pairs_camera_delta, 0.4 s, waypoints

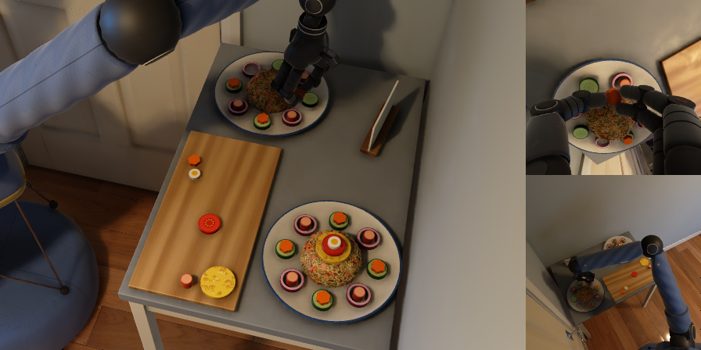R 83 -186 1525, -10 65 76, -72 48 -50, 15, tips 0 -21 158, 15 18 160, -15 15 160. Base. Camera 1181, 2 -60 -80

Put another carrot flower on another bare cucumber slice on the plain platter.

position x=+30 y=-18 z=+38 rotation rx=+0.1 ry=-2.0 rz=-3.3 grip=-3 thumb thumb_x=+0 thumb_y=+1 thumb_z=-1 index index_x=+0 index_y=-2 index_z=-1 middle middle_x=+0 middle_y=-1 middle_z=-1 | base forward=+0 left=+0 turn_left=+0.0
